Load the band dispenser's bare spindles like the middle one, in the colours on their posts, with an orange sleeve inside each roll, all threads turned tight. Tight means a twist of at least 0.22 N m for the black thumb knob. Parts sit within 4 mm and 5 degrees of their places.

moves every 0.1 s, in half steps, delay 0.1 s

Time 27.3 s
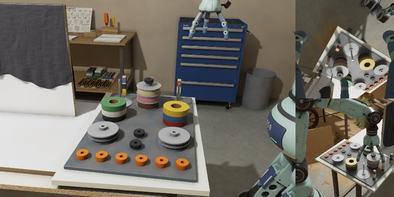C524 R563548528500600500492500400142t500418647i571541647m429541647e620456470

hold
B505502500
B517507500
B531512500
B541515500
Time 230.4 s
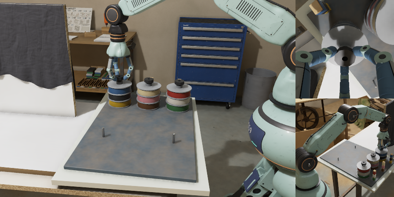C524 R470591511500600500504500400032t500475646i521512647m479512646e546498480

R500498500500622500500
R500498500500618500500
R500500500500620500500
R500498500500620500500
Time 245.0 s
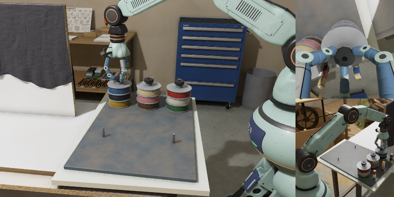C524 R470591511500600500473500596032t500476647i521512646m478512647e546499480

R500500500500620500500m514490493
R500500500500620500500
R500500500502620499500
R500500500502620499500
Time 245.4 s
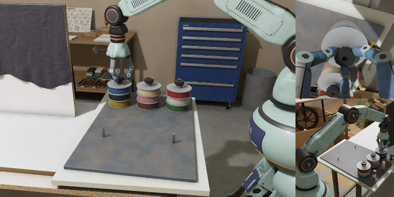C524 R470592511500600500567500574032t500476647i521512646m479512647e546499480

R500500500502620499500
R500500500500622500500
R502500499500614500500t500508497i490495496m511492495
R502500499502572499500t500503499i496498499m504497499
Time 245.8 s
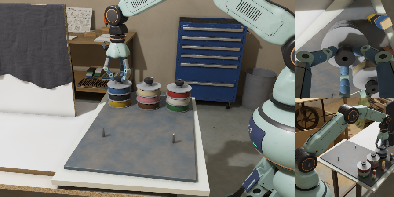C524 R470592511500600500600500496032t500476647i521512646m479512647e546499480

R500500500502532499500t500499500i501501500m499501500
Rt500497500i502502500m497502500
Rt500496500i503503500m496502500
hold
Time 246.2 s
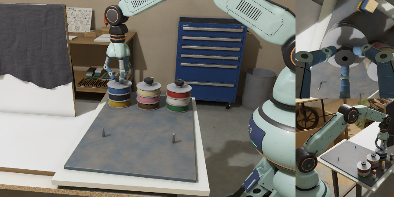C524 R470592511500600500598500482037t500473647i523513646m477514647e546499480

Ri501501500m497501500
R500500500500492500500
R500500500500450500500m499500500
R501500497500406500500
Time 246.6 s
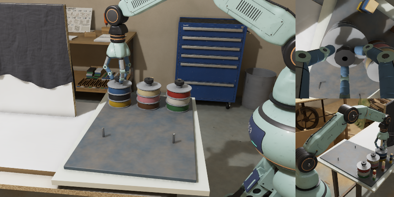C524 R470592511500600500599500489042t500471647i525515647m474515647e546499480

R501500497498384501500i501500500
R500500500498380501500m501500499
R499500503500380500500
R500500500500380500500
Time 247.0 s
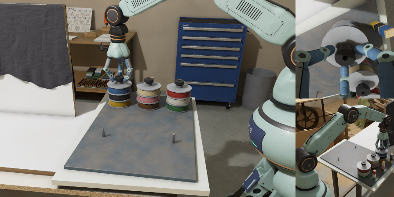C524 R471592511500600500566500575042t500471647i526515647m475515647e546499480

R500500500500380500500
R500500500498380501500
R500500500497380499500
R500500500500380500500
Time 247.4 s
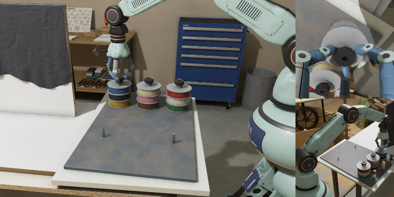C524 R471592511500600500483500598042t500471647i526515647m475515646e546499480

R500500500500380500500
R500500500500380500500
R500500500500382500500
R500500500498380501500
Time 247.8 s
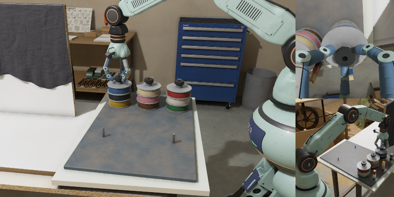C524 R471592511500600500412500548042t500471647i526515647m475515646e546498480

R500500500497380499500
R500500500500378500500
R500500500500378500500
R500500500500378500500
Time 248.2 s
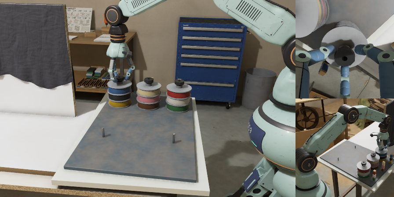C524 R471592511500600500408500461042t500471647i526515647m475515646e546498480

R500500500500382500500
R500500500500382500500
R500500500500380500500
R500500500498378501500
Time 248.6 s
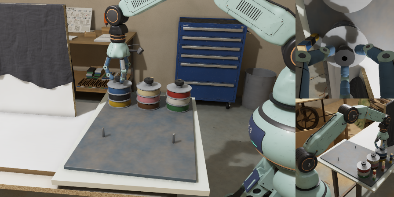C524 R471592511500600500461500408042t500471647i526515647m475515646e546498480

R500500500498378501500
R500500500500380500500
R500500500500380500500
R500500500500388500500t500506500i496498500m503498500
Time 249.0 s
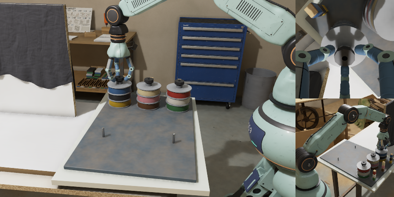C524 R471592511500600500548500412042t500471647i526515647m475515646e546499480

R500500500500426500500
R500500500500470500500t500506500i496498500m503498500
R500500500500492500500t500500499i496498500m504498500
Rt500502499i499500500m501500500
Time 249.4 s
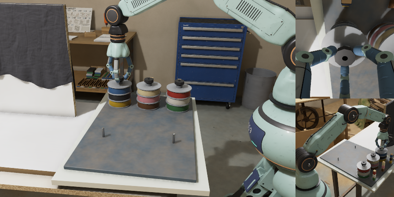C524 R470592511500600500582500443036t500475647i522513647m477513647e546499480

Rt500506498i495496498m505497498
Rt500511496i490494495m510494495
R500502500500508500500t500515494i484490492m516491492
R502500499500546500500t500517493i481488490m519489491
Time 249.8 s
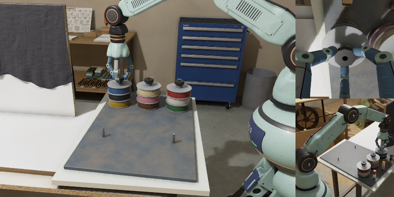C524 R470592511500600500581500441033t500476646i521512646m478512646e546499480

R502500499500588500500t500512496i486492494m513493495
R502500499500610500500t500513495i485492493m513492494
R502500499500614500500t500515494i483491492m515491493
R502500499500614500500t500517493i481490490m518490491
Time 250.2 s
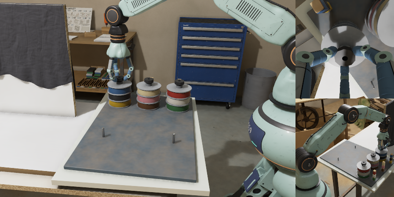C524 R470592511500600500520500402032t500476647i521512646m479512646e546498480

R501500497500614500500i480489490m519490491
R501500497499614498500
R501500497499614498500
R501500497500614500500
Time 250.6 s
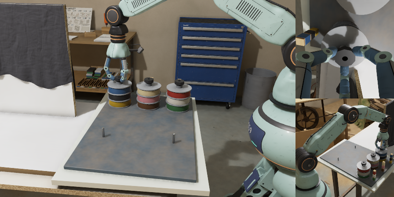C524 R471592511500600500432500427032t500477647i521512646m479512646e546499480

R501500497502612499500
R499500498500614500500
R499500498500614500500
R499500498500612500500
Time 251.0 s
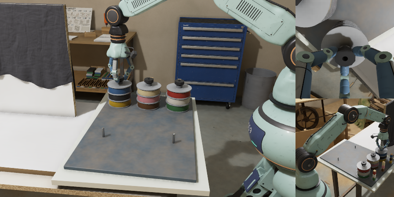C524 R471592511500600500400500492032t500477647i521512646m479512646e546499480

R499500496500610500500
R499500498500590500500
R497500499500568500500
R497500499500556500500
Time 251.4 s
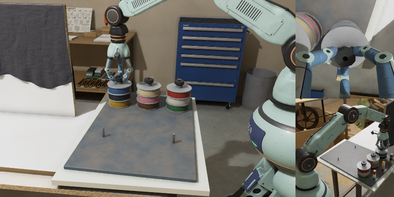C524 R471592511500600500420500560032t500477647i521512646m479512646e546499480

R497500499500556500500t500515493i483489491m517491491
R497500499500554500500t500517493i481488490m519489490
R497500499500554500500
R497500499500554500500
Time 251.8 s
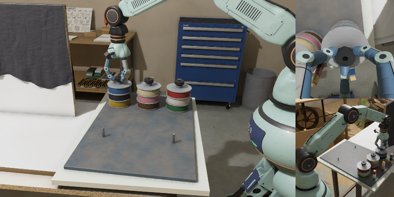C524 R471592511501600500451501587032t500477647i521512646m479512646e546499480

R497500499501554502500
R497500499503554501500
R497498499502554499500
R497498499500554500500
